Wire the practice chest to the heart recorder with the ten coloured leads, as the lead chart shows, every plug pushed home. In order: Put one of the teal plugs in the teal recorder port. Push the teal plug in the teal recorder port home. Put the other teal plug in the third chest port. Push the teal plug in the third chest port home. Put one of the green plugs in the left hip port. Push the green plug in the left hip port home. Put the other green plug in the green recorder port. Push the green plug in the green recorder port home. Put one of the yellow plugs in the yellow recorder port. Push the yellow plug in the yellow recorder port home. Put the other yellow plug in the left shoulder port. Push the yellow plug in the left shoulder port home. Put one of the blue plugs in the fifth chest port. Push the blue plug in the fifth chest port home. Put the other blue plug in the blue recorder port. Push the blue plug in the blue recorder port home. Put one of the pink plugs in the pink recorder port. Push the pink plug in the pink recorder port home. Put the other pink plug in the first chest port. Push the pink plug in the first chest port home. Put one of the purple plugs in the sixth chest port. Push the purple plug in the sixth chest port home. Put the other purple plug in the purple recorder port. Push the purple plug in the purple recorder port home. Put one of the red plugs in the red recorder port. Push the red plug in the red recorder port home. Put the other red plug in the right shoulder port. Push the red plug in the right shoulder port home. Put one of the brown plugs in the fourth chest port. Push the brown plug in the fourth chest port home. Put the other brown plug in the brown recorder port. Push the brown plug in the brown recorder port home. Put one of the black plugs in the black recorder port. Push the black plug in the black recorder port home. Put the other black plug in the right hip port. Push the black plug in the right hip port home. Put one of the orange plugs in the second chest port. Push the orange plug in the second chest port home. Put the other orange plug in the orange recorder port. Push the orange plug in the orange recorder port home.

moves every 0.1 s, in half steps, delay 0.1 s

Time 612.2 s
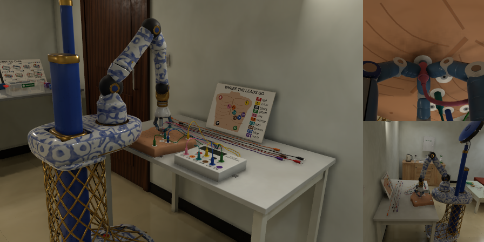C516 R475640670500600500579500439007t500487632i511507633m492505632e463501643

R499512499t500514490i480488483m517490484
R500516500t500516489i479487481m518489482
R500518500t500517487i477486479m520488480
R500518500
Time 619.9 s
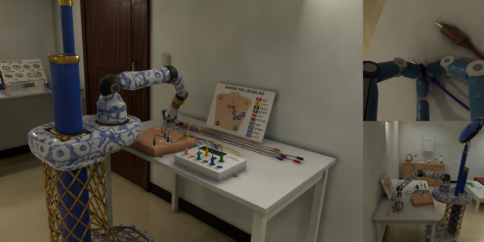C516 R476649760458582539561557445010t500488631i512506632m488506632e484559668

R500462492
R503476494
Ri494499496
R500498500500498503500
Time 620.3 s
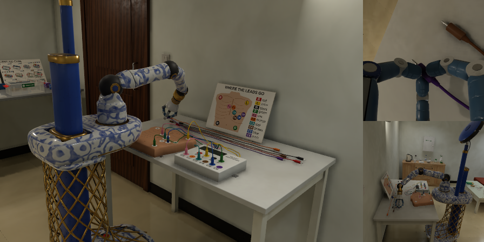C516 R477643759458582539561557445010t500488630i512505632m488505632e485552665

hold
R500500500500500500500m506499496
hold
hold
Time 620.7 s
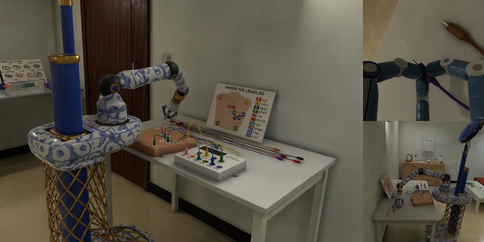C516 R476643759457582539561558446010t500488630i512505632m488505632e485553665

hold
R502486482496502496500e503474486
R505470459490504490500e503442472
R507456436486508486500e493410467
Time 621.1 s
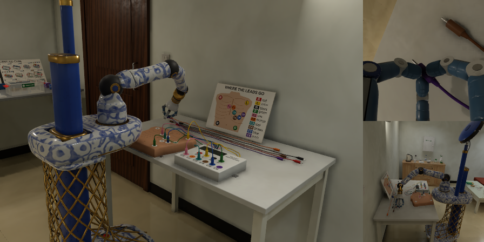C516 R477641756459583537562555444010t500488630i512505632m488505632e485551664

R510448422482510481500i493499496e479392465
R513444411479510479500e466388466
R513444405477510480500t500500501
R512452401476510481500
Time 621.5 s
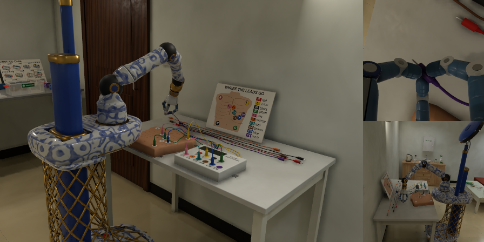C516 R480630739475592529564538433010t500489630i512506632m488505632e482529656

R513464400475510480500
R515476395473510481500
R515486393473510481500m507500496
R515494393473510481500
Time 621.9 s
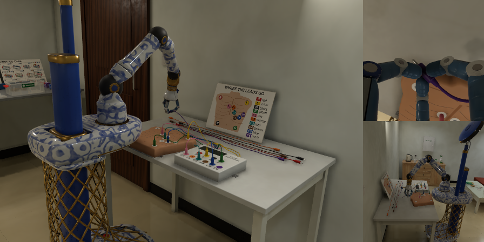C516 R483624716490599514562517423010t500489631i512506632m488505632e471510650

R515496393473510481500e458462486
R513498391472512483500e462468487
R515500390472512483500
R515500393472510483500
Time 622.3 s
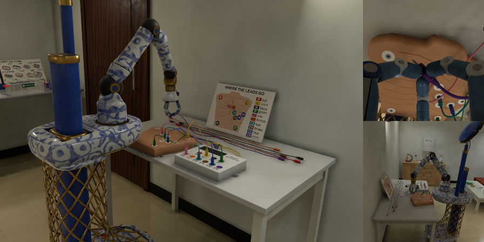C516 R486624692503600496556494417010t500489631i512506632m488506632e461501646

R515500393472510483500
R516500391470510484500
R516500391470512484500i493500496
R518500393472512486500
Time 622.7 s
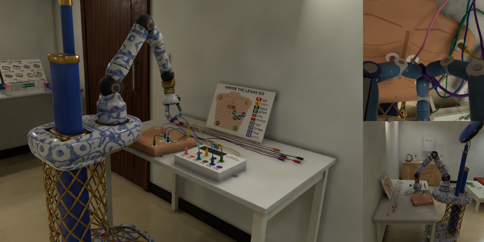C516 R490624668514596476548472417010t500489631i512506632m488506632e455497645

R518500393472510486500e497500503
R515500393470510484500e503504506
R513506400472510486500
R510532434475508489500
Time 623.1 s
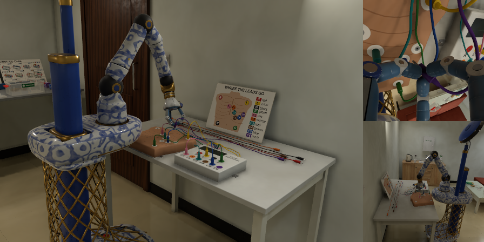C516 R494624644521587456537452421010t500489631i512506632m488506632e453496645

R507556468480506491500
R504558490489504494500
R500544497t500502499i493498497m506497497
R499524499
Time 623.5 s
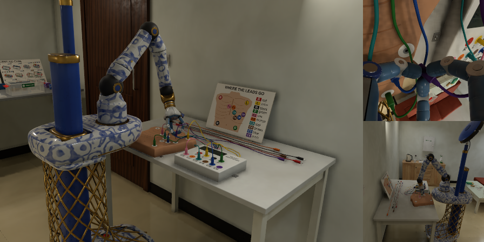C516 R495634637523581446531441425010t500489631i512506632m488506632e459505655

R500508500
Ri493498496m507497496
Rt500501500
Ri493498496
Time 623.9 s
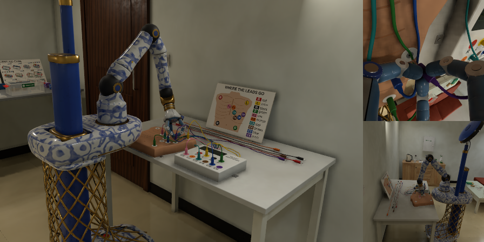C516 R495636637523581446531441425008t500490630i512505633m488505633e460507657

hold
R501502501t500501500
R503506503
R504510504
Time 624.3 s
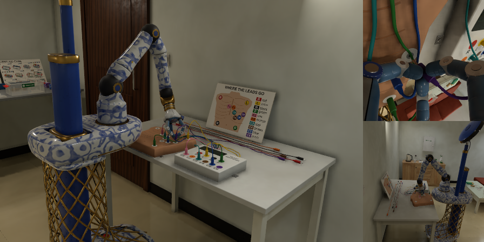C516 R495636637523581446531441425008t500490630i512505633m488505633e461507658

R503510503
R500508500
R497508494t500501500
R497508491
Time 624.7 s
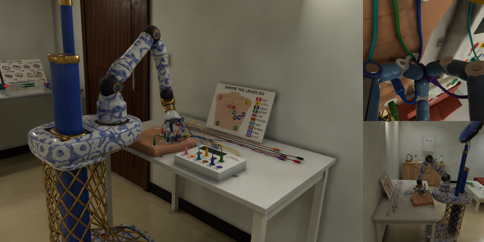C516 R495638638523581446531441425008t500491630i512505633m488506633e461509659

R499504493
R500504497
hold
hold
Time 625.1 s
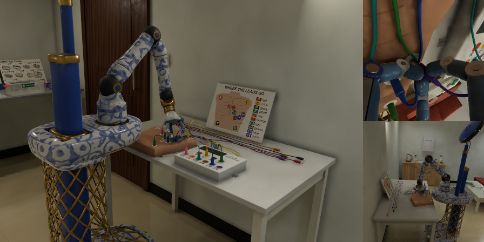C516 R495639637523581446531441425008t500491630i512506633m488505633e462510659

hold
hold
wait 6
R499500501510500504500t500501500i491496494m509497494
R497500506520500509500t500504498i487494490m513495491
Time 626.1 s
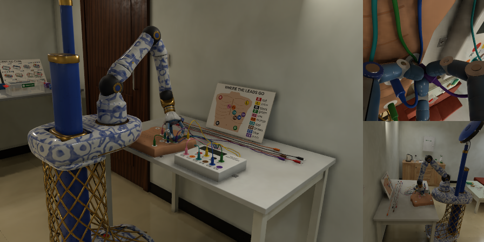C516 R495639637523581446531441425007t500492629i512506633m488505633e462510660

R496500507521500510500t500505497i486493489m514493490
R494502508521500510500m515493490
R497504506514500506500i485493489
R499508501
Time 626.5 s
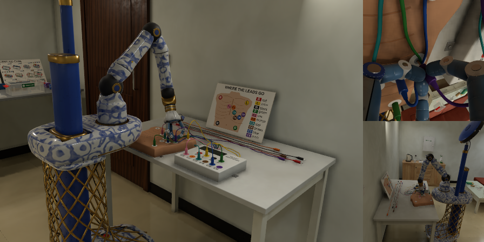C516 R494639639517589459535455418006t500494628i512506633m488504633e463505652

R500510503t500503499
R500510503
hold
hold
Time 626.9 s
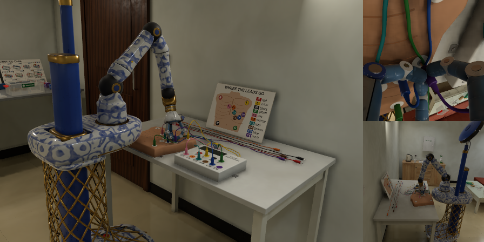C516 R494640639517590460535457417005t500495627i512507634m488504633e463506652

Rt500501501
hold
hold
R500504503
hold
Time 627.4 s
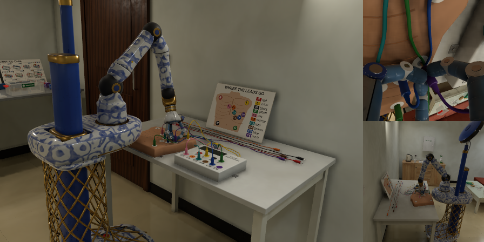C516 R494640639517590460535457417004t500496626i512507634m488504633e463506652

R501506504
R501508504i486492490m514495491
R500510503
R501512501i487492490
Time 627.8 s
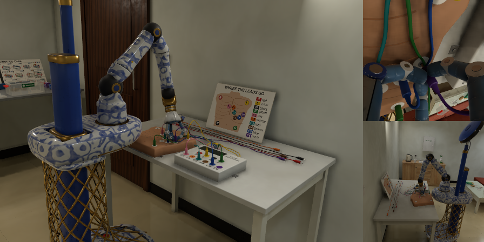C516 R494641639517590460535457417004t500496626i511507634m487504633e464506652

Rt500500502
Ri487492491m514496491
hold
R500504500t500500501i488493491m513496492
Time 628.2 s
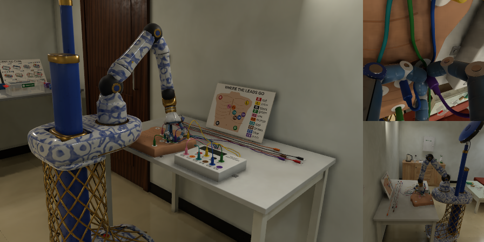C516 R494642639517590460535457417005t500495628i512507634m487503633e464507653

Ri488493492
Rt500500501i489493492m512497493
Rt500500501i489494493m511498494
Ri490494493
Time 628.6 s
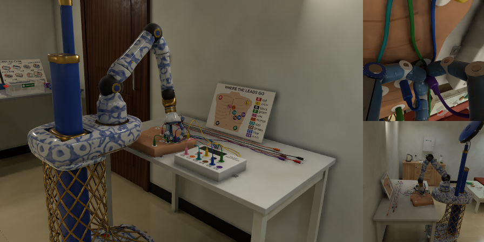C516 R494642639517590461535457417005t500495628i512507634m488503633e464507653

R501502501t500499501m510498494
R501504501i490495494
R501506501
R501508501
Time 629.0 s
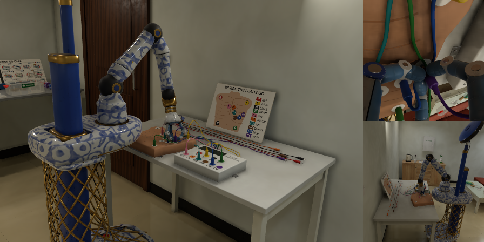C516 R494642639517590461535457417006t500494629i512506634m488503633e464507653

R501508501
Rt500501500i489495493m511498494
Ri489494493m511497494
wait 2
Rt500503498i486493490m514496491
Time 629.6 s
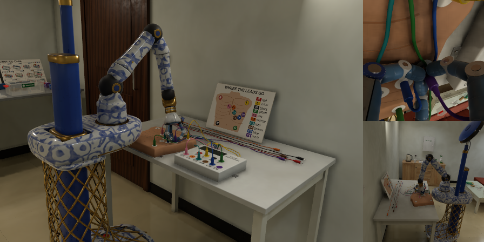C516 R494642639517590461535457417006t500494629i512506634m488503633e464507653

Rt500508495i480489483m521492484
Rt500512491i475486476m525489477
hold
R501506501
R500508500
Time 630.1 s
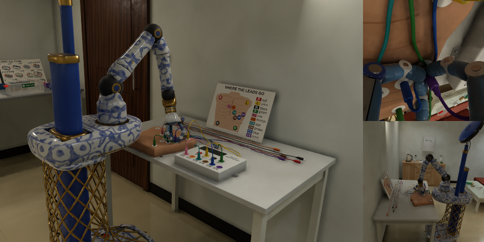C516 R494642639516590461535457417005t500494629i512507634m488504633e464507653

hold
R501510499
hold
hold
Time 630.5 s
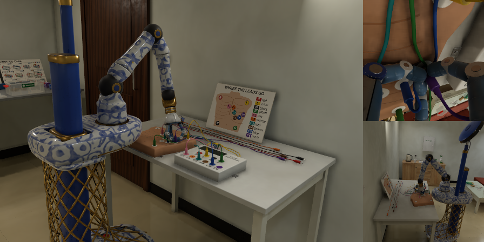C516 R494643639517590460535457417005t500495628i511508634m487503633e464508654

hold
R497506497500500500500t500508496m523493481
hold
R496506496503500503500i478484477m522491481
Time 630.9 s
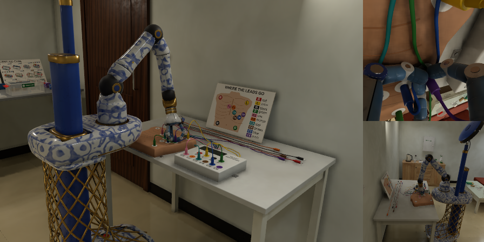C516 R494643640517590461535457417001t500497626i509509633m490500631e465508654

R497504494513500507500t500504499i483487484m517494487
R496502493525500511500t500495504i494493494m506500497e520482438
R494500491532502513500t500491506i501497499m499504501e526480415
R494500491535502516500t500490506i503498499m498505501e530484403
